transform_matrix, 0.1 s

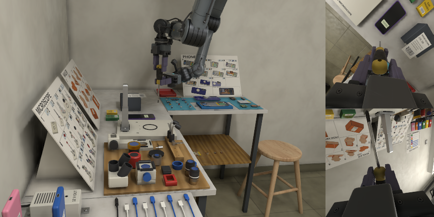R 344 -46 185, 42 91 -6, -91 42 0, 26. L 345 -45 256, 0 1 -100, 91 -42 0, 46. Base. Camera -113 1353 515, 28 -91 -31, -95 -31 5
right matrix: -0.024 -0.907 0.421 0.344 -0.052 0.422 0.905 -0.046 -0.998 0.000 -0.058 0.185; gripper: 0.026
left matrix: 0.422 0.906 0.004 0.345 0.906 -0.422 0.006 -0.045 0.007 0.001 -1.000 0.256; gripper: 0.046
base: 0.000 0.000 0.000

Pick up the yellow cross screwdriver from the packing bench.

right matrix: -0.024 -0.907 0.421 0.344 -0.052 0.422 0.905 -0.046 -0.998 0.000 -0.058 0.186; gripper: 0.000
left matrix: 0.422 0.907 0.003 0.345 0.906 -0.422 0.006 -0.044 0.007 0.000 -1.000 0.256; gripper: 0.006
